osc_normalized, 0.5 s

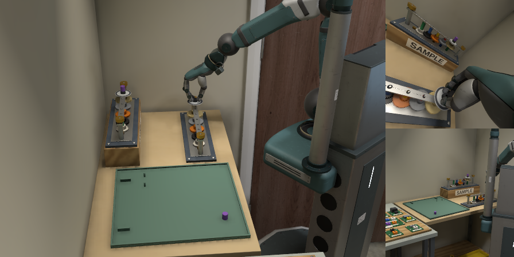R 429 237 918, 0 0 -100, 86 51 0, 9, tips 15 34 124, 24 57 126, 6 58 125. Base. Camera -689 1231 1641, 65 -57 -49, -66 -75 0

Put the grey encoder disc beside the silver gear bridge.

[0.000, -0.002, -0.044, 0.000, 0.000, 0.000, 1.00, 0.000, 0.000, 0.000, 0.000, 0.000, 0.000, 0.000, 0.000, 0.000, 0.000, 0.000, 0.000]
